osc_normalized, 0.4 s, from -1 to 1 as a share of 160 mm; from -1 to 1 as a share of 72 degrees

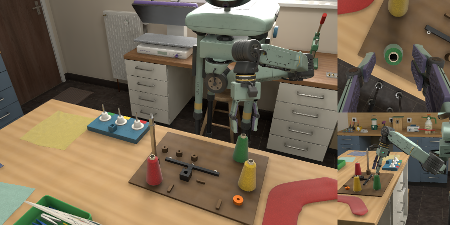R 620 199 1053, 29 14 -95, 45 -89 1, 56. Base. Camera 1388 294 1576, -76 -37 -53, -42 91 -3

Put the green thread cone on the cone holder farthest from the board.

[-0.002, 0.000, -0.059, 0.000, 0.000, 0.000, 0.06, 0.000, 0.000, 0.000]
